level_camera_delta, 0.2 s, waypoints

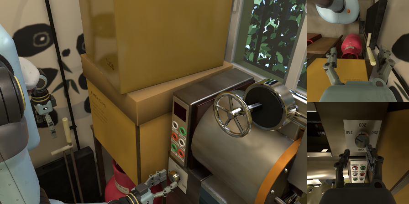R 58 837 728, 80 -1 60, -60 6 80, 48. L -416 747 909, 0 100 0, -58 0 81, 104. Camera 1650, 0 56 83, 100 0 0

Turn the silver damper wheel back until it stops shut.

R510457474497495492478 L500500500
